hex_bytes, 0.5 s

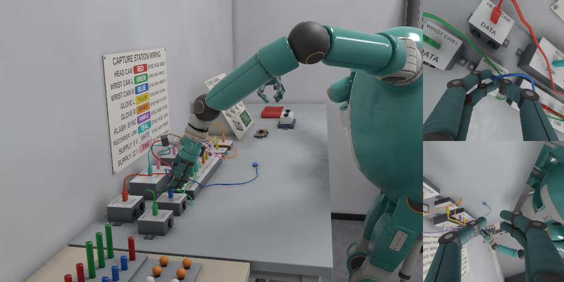R 236 271 1808, -5 67 -74, 93 -25 -29, 23, tips 0 -21 145, 12 19 147, -12 19 147. L -118 396 1146, -43 90 11, -22 -22 95, 0, tips 0 7 144, 12 -11 147, -12 0 145. Base. Camera 1275, -1 24 97, 100 3 0

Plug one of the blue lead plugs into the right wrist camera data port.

800800800800800800D208008008008008008008008008007F380980F800800800FF9800800800800800800800800800800800800
